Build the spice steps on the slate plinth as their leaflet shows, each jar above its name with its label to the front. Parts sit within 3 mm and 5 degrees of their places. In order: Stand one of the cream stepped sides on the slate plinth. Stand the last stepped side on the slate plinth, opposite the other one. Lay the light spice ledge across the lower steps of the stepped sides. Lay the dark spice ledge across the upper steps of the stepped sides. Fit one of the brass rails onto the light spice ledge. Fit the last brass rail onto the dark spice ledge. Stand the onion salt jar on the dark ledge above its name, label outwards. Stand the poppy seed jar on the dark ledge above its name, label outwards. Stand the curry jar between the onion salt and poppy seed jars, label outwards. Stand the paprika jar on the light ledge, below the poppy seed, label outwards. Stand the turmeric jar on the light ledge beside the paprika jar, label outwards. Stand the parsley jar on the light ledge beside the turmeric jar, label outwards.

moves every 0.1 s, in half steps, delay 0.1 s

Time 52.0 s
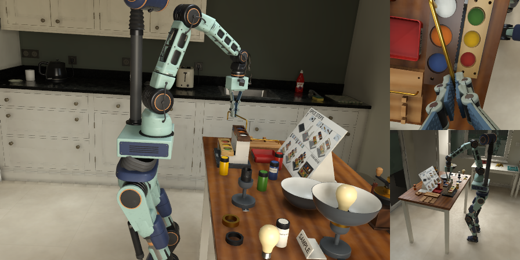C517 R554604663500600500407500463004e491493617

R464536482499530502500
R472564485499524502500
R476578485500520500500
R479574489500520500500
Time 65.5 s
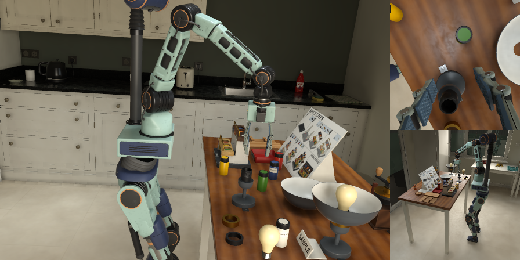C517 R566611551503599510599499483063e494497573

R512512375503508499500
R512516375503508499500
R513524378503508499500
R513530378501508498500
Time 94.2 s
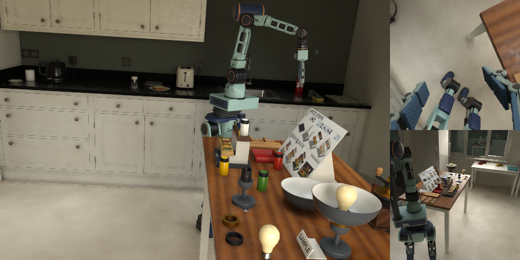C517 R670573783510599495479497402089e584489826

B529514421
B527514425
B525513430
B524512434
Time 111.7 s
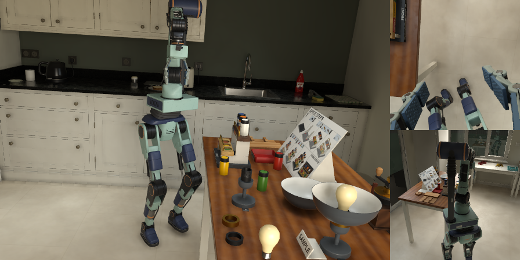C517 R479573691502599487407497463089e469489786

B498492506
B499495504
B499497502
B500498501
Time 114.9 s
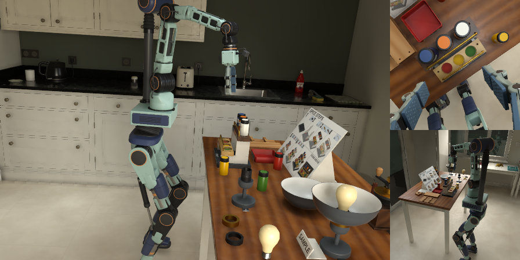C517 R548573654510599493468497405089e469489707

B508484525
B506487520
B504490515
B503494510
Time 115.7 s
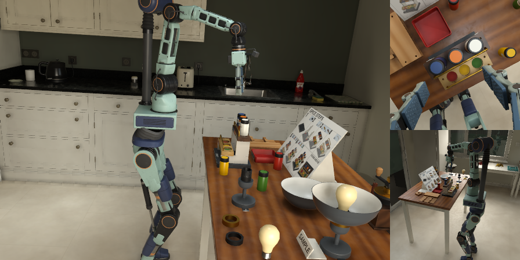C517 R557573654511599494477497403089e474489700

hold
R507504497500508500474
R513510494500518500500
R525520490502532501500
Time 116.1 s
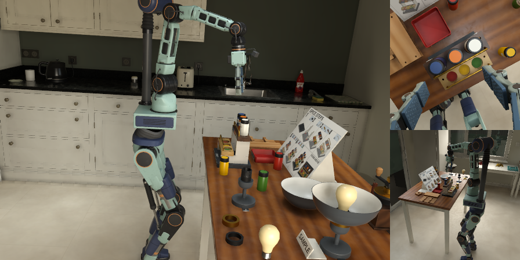C517 R558573654511599494475497403089e474489699

R535526486502546501500
R544532483502558501500
R548534480502564501500
R549538482503566502500
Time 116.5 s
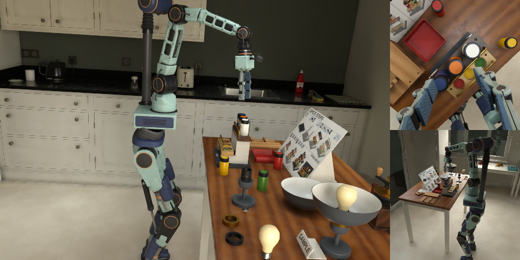C517 R565579651508599492445497416063e482490694

R549538482504568500500
R549538479503568499500
R549538479501568498500
R551538480503568499500
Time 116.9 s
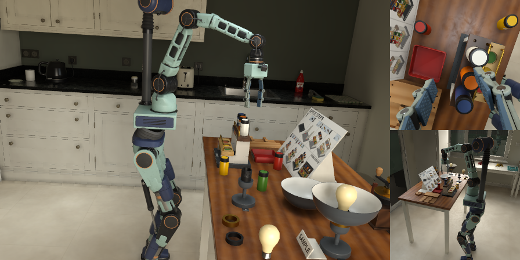C517 R575587646502600492412498453063e496496687

R549540482504566498500
R549544482502568497500
R549548482502568497500
R551554480502568497500
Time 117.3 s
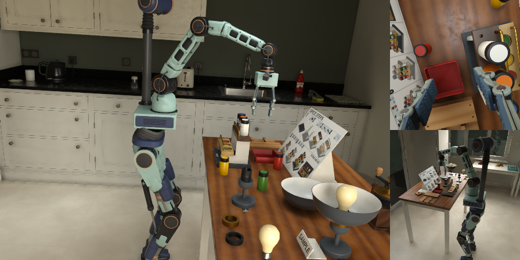C517 R586596642498600494400498503063e510504683

R551556480502568497500
R549556482502568497500
R549554482502566497500
R551556480502566497500
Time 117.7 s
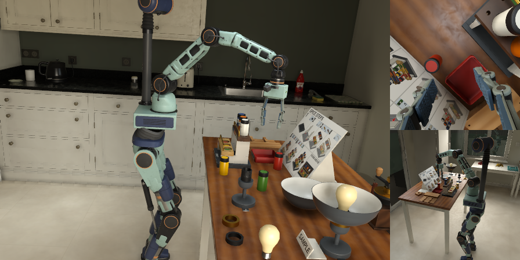C517 R597607638497600497414499552063e524515679

R551556480500566496500
R549556482500566496500e541562481
R547552482500562496500
R538546481500554496500
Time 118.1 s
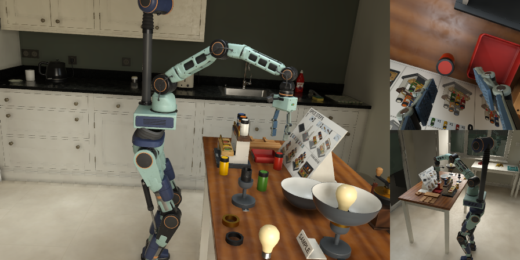C517 R608620633498600499450499586063e535530675

R531538489500542496500
R521528492499530497500
R515520495499518497500
R507512497
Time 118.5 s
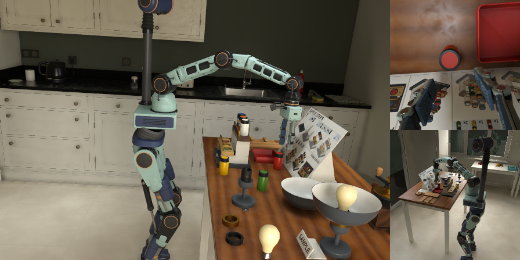C517 R615628630499600500480500598063e540541673

hold
R500498500
hold
hold
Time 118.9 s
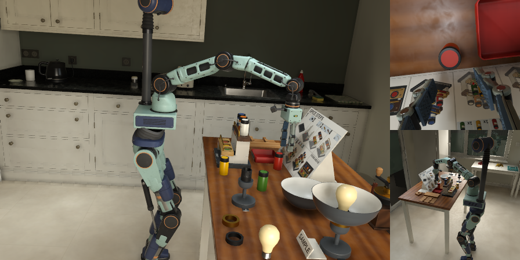C517 R615630630500600500484500599063e541542673

R496502500500494500500
R489504498500484500500
R482504495500472500500
R475506494500464500500
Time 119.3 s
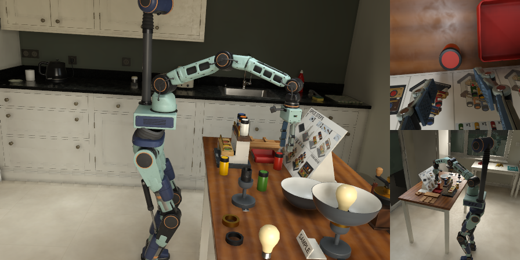C517 R615630630500600500478500598063e540540673

R475512494500462500500
R475522494499464502500
R485534498499478502500
R496540500500492500500
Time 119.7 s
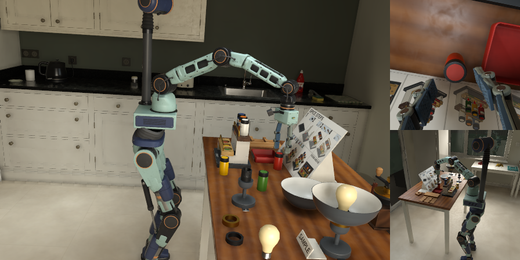C517 R609633629500600500453500588063e537536672

R500536500
R500526500500500500466
hold
R500504500
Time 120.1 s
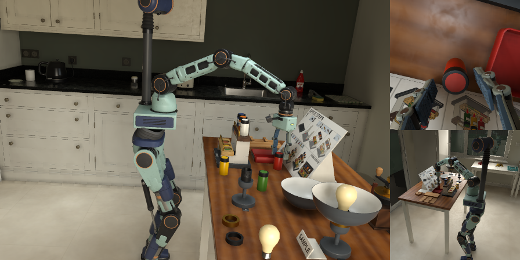C517 R609640629500600500449500586063e538538671

hold
hold
hold
R500498500
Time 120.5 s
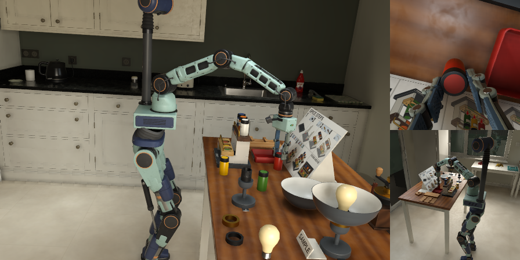C517 R609641629500600500449500586038e538539671

R500484500
R499466502
R492446505500492500500
R482434510500480500500
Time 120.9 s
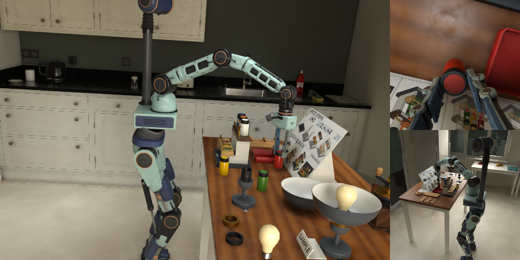C517 R608637629500600500449500586038e538537671

R468422517500462500500
R455416523500446500500
R447412528499436502500
R441408529501434503500
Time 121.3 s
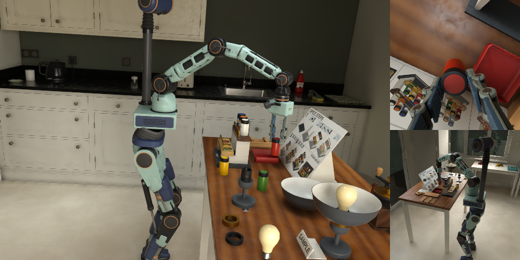C517 R602621632501600499428501570038e529523675

R441408529501432503500
R441406529501432503500
R442406532501432503500
R442406532501432503500
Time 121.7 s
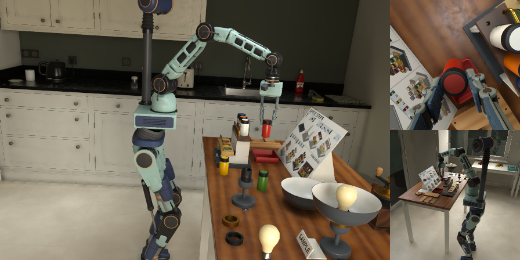C517 R590601639501600499403501526038e514507679

R441414529499432502500
R441422529499430502500
R440444531501430503500
R442468532501430503500
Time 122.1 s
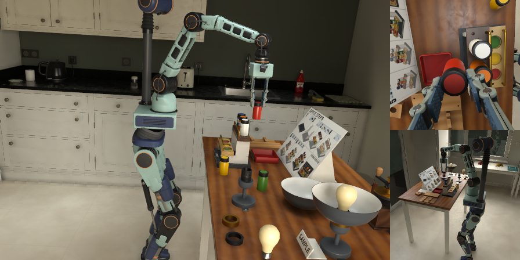C517 R577583646501600499403501475038e499497685

R443488530501432503500
R443498530501432503500
R443500530502432501500
R443500530502432501500
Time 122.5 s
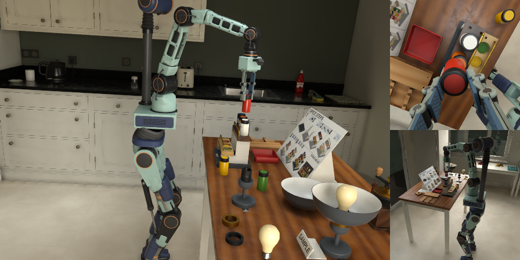C517 R565579653501600499428500430038e487492691

R450500527499440502500
R457506523499448502500
R465530518501456503500
R470560514501462503500
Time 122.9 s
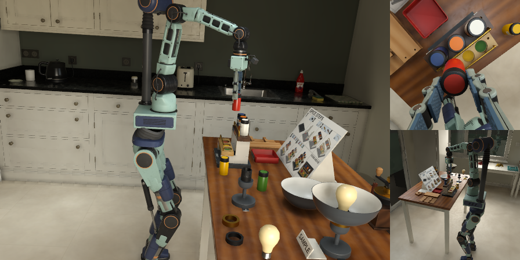C517 R554579659501600500466500406038e477489698

R473590513500468500500
R477606514500472500500
R479602511500476500500
R486586508500480500500
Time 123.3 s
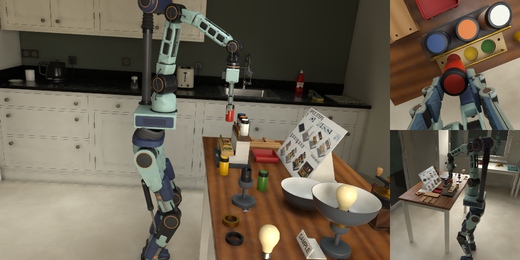C517 R548597662500600500491500400038e477489698

R490560505500488500500
R495540504500494500500
R499518502
R500504500
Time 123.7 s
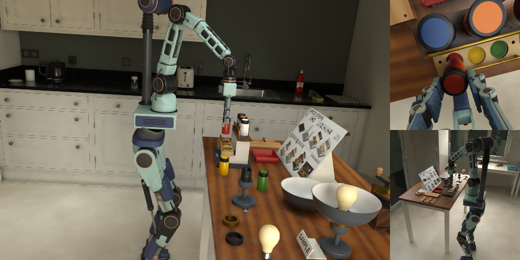C517 R545612663500600500501500400038e481490694

hold
hold
R503502499
R504506500
R504508500
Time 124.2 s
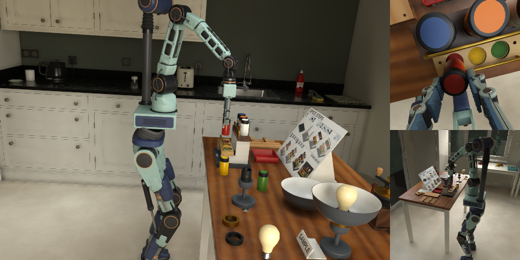C517 R545612663500600500501500400038e482490694

R503508499
R503514499
R502524501e510506485
R500528500
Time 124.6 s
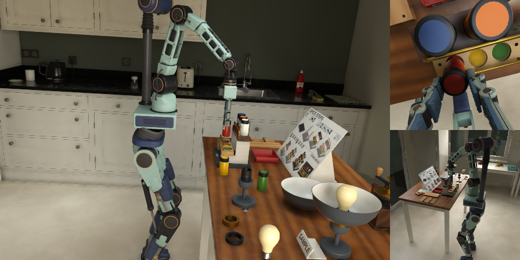C517 R546615663500600500501500400038e483491693

R498526499
R500522500
R500520500
R500518500
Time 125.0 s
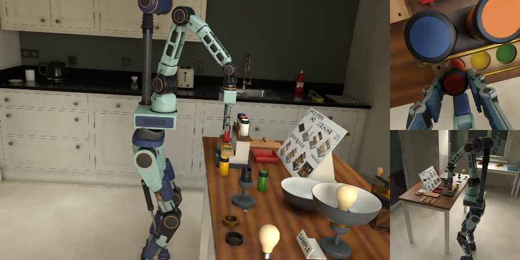C517 R546620663500600500501500400038e486492690

R500514500
hold
hold
R500502500500500500510
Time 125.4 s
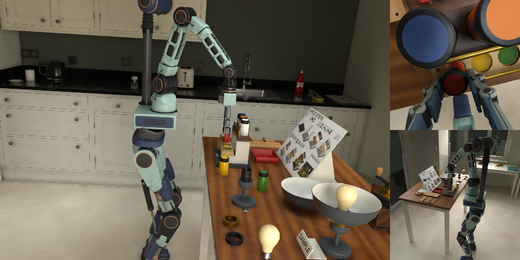C517 R546623663500600500501500400038e488493689

R500502500500500500509
hold
hold
R500498500
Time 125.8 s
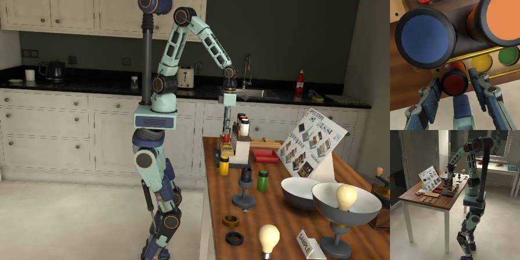C517 R546623663500600500501500400047e488493689

R500484500
R498468499500500500516
R498456496
R497452486
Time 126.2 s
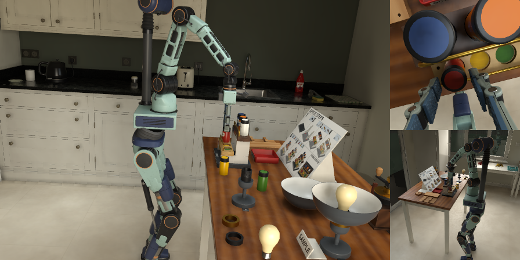C517 R546619663500600500501500400052e486492690

R493462455499502497500
R484478424499504497500
R479500399499504497500
R476518388500506496500
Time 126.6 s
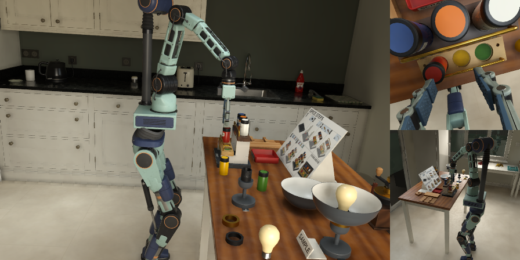C517 R543612652502600500499500400063e482491691

R475532382499506494500
R474540380496506495500
R475544385496506495500
R477544391498506496500
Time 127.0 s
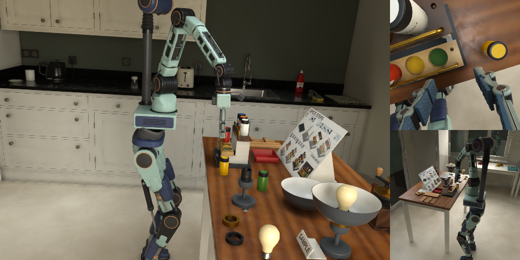C517 R538619626505600499495500400063e486495679

R480548405498504496500
R485548427498504496500
R490540451
R495530473e500516469
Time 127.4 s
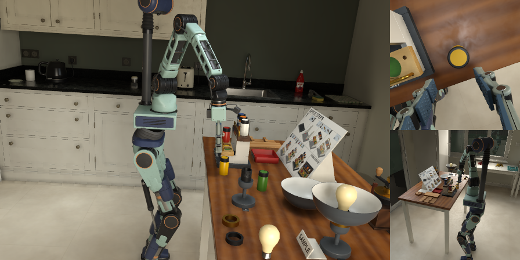C517 R533629608508600499492500400063e490502665

R499516490497500498500e495506485
hold
hold
R502498501500500500500
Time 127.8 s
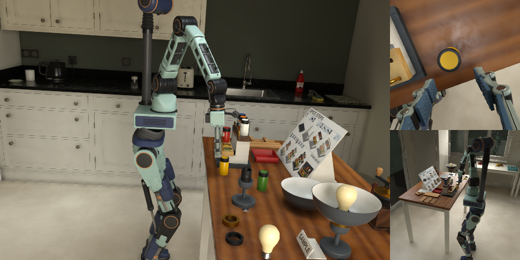C517 R533632605509600498492498400063e489504660

hold
R500500500
R503502499
R516504501502506501500
R531508500502514501500
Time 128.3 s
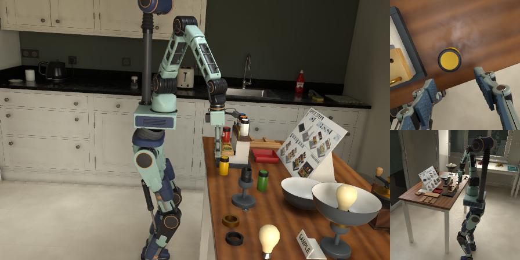C517 R533632605509600498492498400063e489504660

R535522501502516501500
R532536499503514499500
R518538497501508498500
R506530499498502499466
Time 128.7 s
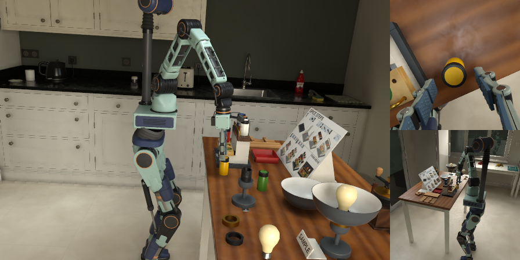C517 R540637605508600499482500402063e495508658

R499518502
R499506502500500500500
hold
hold
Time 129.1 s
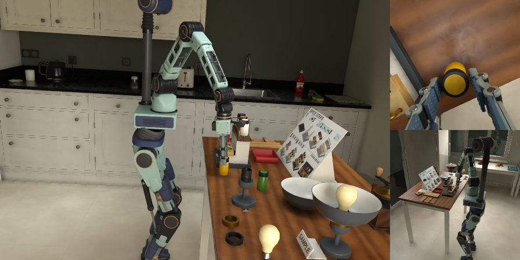C517 R540641605508600498481500402039e497509656

hold
R501496498
R500482500
R499464502
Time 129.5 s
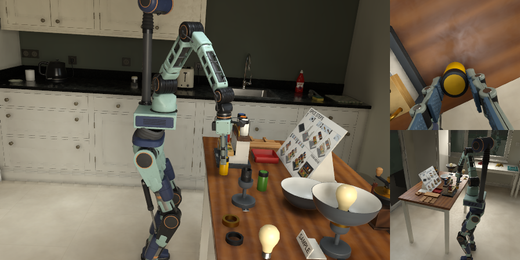C517 R540641605508600498481500402038e497509656

R500440512500494500500
R501420524500486500500
R503404540500478500500
R505398555500470500500
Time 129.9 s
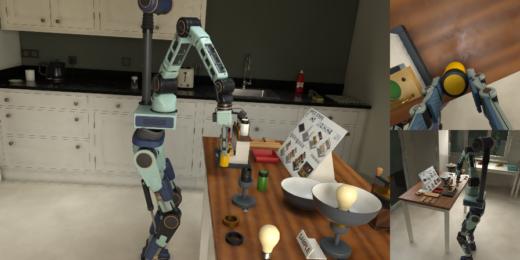C517 R541629608509600498485500401038e493504663

R504412557502468501500
R505432555502470501500
R507464561502466501500
R509488576502456501500
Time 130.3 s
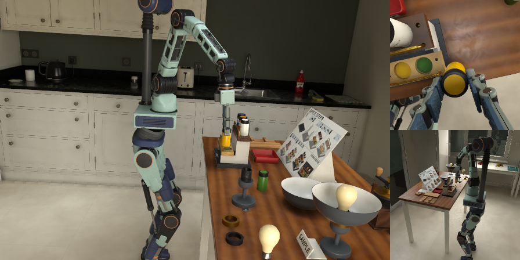C517 R542610619509600500507499400038e485496675

R509502591502450501500
R510502596500446500500
R509502586500452500500
R506506570502460501500
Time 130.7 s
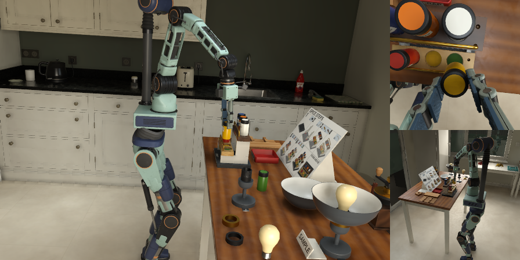C517 R544609638508600503542499409038e482492684

R504514545503474499500
R503518525503486499500
R501514510
R501504503500498500500
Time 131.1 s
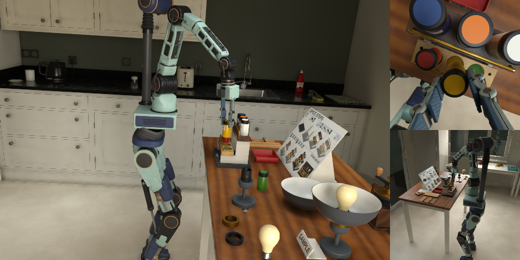C517 R545611649507600505561500421038e481491687

hold
hold
R503504499
R506510502
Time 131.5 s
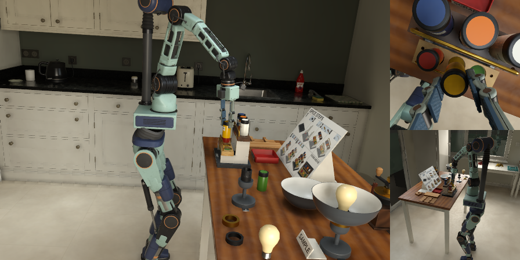C517 R545612649507600505562500421038e481492686

R508510503
R506510502
R503516499
R500524500
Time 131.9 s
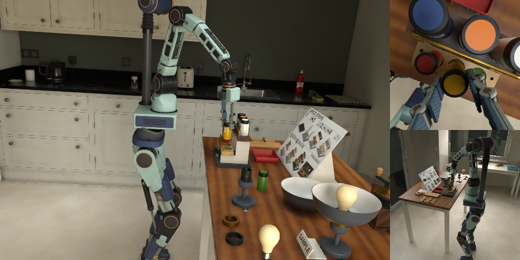C517 R546614649507600505561500421038e483492685

R500526500
R499526502
R499524502
R500520500
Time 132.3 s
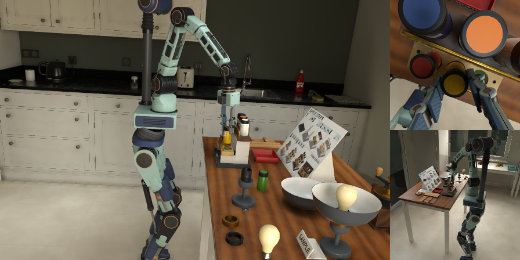C517 R546619649507600506561500421038e485493682

R501516498
R501514498
R500508500
hold
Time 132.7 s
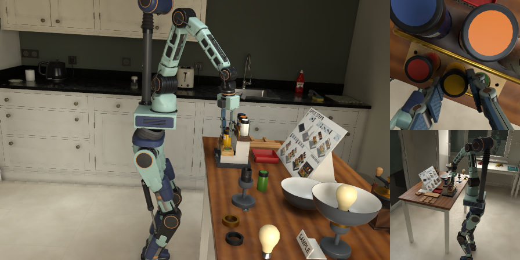C517 R547623649507600505562500421038e487494680

hold
R498502499500500500510
R498502499500500500509
hold
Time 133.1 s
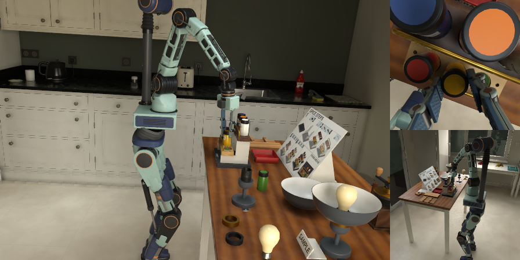C517 R546624649507600505562500421043e487494680

hold
R500490500
R500476500
R500460500
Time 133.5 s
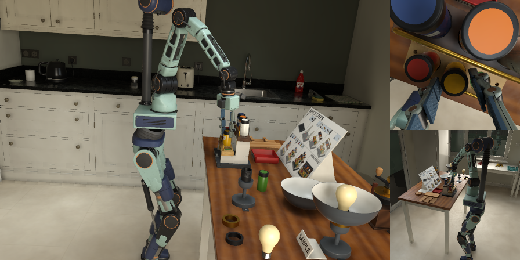C517 R546622649507600505561500421047e487494681

R500448500
R500434500
R500424500
R504416490500504500516
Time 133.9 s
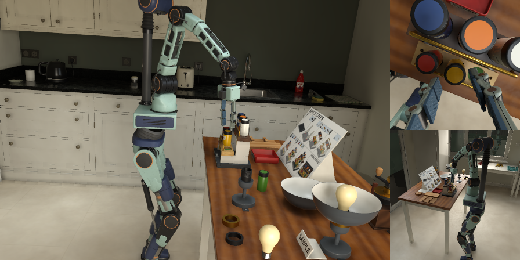C517 R546610649507600505561500421047e482492686

R508416477502510501500
R513436461502514501500
R517470447500518500500
R523504430500524500500
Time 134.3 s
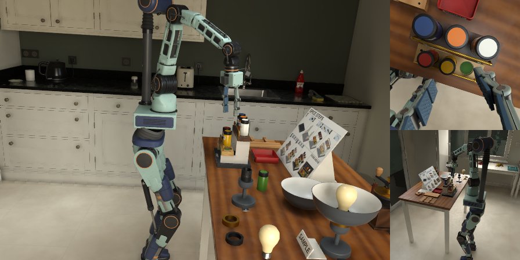C517 R548594643508600505555500417063e479490690

R529526412500530500500
R535542396500536500500
R535548392498538499500e547540421
R536552390498538499500
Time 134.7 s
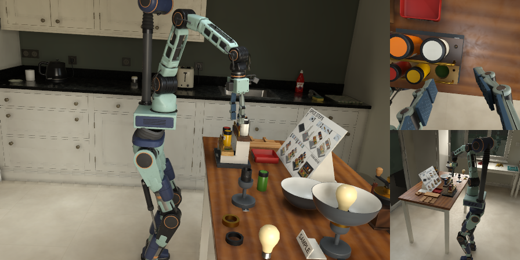C517 R555601624508600504534501406063e487495677

R534556389497540498500
R537562393497538498500
R536566395498538499500
R535566396498536499500
